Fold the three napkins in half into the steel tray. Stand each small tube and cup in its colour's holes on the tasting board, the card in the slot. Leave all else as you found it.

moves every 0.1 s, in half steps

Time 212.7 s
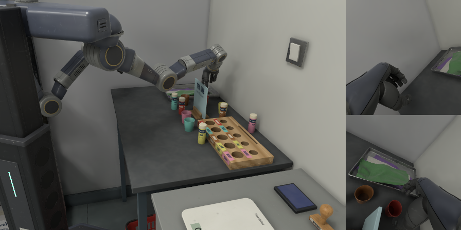C526 R548619587492600500503500600065t515507624i524587625m506588625r490540566l479539560e494582515 L441598594531589534480541411028t515475625i521432626m504432625r488431621l473429609e375614513

R498530498t500508500i500498500m500499500r500500499l500500499
R500530498500500498500t500501500i500499500m500499500l500499500
R498526496i500499500m500497500
R498522496t500497500
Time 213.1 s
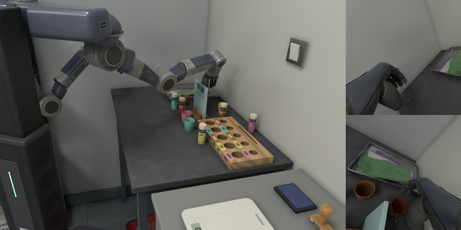C526 R548625587492600500503501600061t515510624i524586625m506586625r490540566l479539560e494584514 L441598594531589534480541411028t515475625i521432626m504432625r488431621l473429609e375614513

R496520498
R496516498
R496516498
R498516498
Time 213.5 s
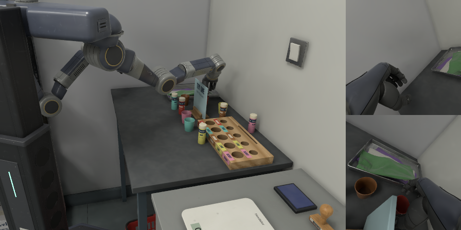C526 R548630587492600500503501600062t515509624i524586625m506586625r490540566l479539560e494585513 L441598594531589534480541411028t515475625i521432626m504432625r488431621l473429609e375614513

R498512498
hold
hold
hold
Rt500505500i500495500m500495500
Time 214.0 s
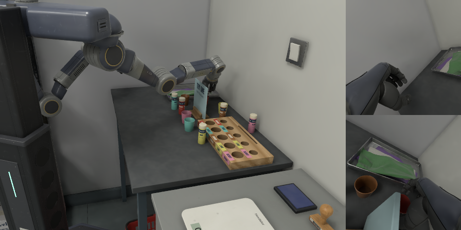C526 R548631587492600500503500600062t515509624i524585625m506585625r490540566l479539560e494585513 L441598594531589534480541411028t515475625i521432626m504432625r488431621l473429609e375614513

hold
Rt500505500i500495500m500495500
Rt500504500i500495500m500495500
Rt500504500i500495500m500495500
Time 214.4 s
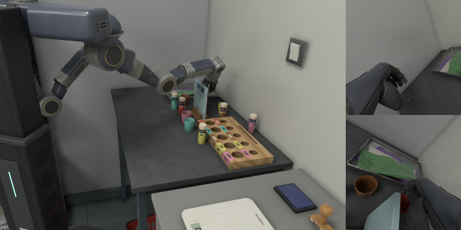C526 R548631587492600500503500600048t515515624i524578625m506578625r490540566l479539560e494585513 L441598594531589534480541411028t515475625i521432626m504432625r488431621l473429609e375614513

Rt500504500i500495500m500495500
Rt500504500i500495500m500495500
Rt500504500i500495500m500495500
Rt500499500i500495500m500499500
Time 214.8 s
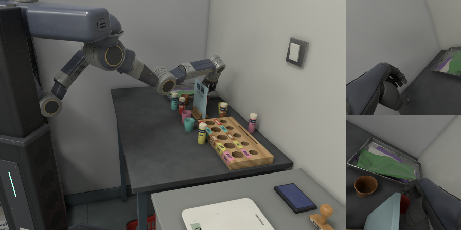C526 R548631587492600500503500600040t515518625i524573626m506573626r490540566l479539560e494585513 L441598594531589534480541411028t515475625i521432626m504432625r488431621l473429609e375614513

Rt500501500i500499500m500499500
Rt500507499i500499499m500498499l500501499
Rt501511498i500498499m500496498r500500497l501500497
Rt501508499m500497499l501500497
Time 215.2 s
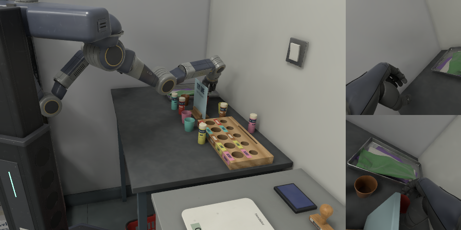C526 R548631587492600500503500600039t515519624i524573625m506573625r490540564l479539558e494585513 L441598594531589534480541411028t515475625i521432626m504432625r488431621l473429609e375614513

Ri499496500m500496499r500500497l501500497
Rt500507499r500500497l501500497
hold
Rt500508499r500500497l500500498
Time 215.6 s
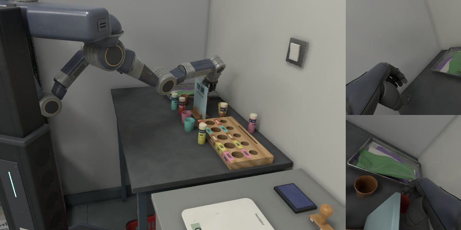C526 R548631587492600500503500600039t515519624i523572626m506573625r490540561l479539554e494585513 L441598594531589534480541411028t515475625i521432626m504432625r488431621l473429609e375614513

R498492498i500496499m500495499l500501498
R498480498r500501497
R498464498l500501498
R498446496500504498500t501509499
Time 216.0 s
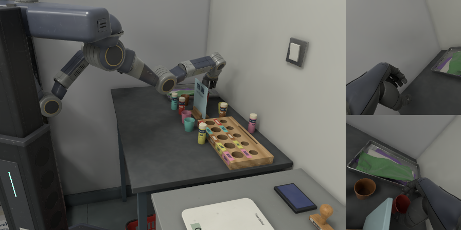C526 R548626587493600500503500600038t515519624i524572625m506573625r490541558l479540552e494584514 L441598594531589534480541411028t515475625i521432626m504432625r488431621l473429609e375614513

R497434494500508498500r500501499l500501499
R497430494500510500500t501510498i499496499
R497428494500510502500r499501499l500501499
R499428494500510500500r499501499
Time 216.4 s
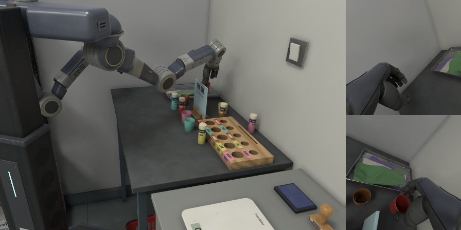C526 R548611586493600501511500599038t515519624i524572625m506573625r490542556l478541551e494583515 L441598594531589534480541411028t515475625i521432626m504432625r488431621l473429609e375614513

R499440494500508500500
R498464496t500510499m500495499r500501499
hold
Ri500495499
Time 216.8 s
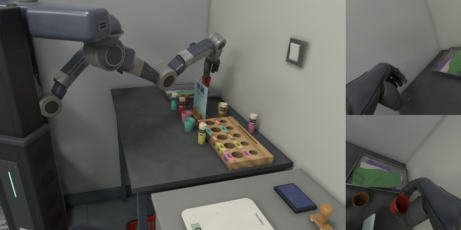C526 R548605586493600501513500599038t515519624i524572625m506573625r490543556l478542551e494581516 L441598594531589534480541411028t515475625i521432626m504432625r488431621l473429609e375614513

hold
R498496498 L498496498
R496486498e498482504 L496486496e500488500
R496470498e498466504 L496470496e498470498
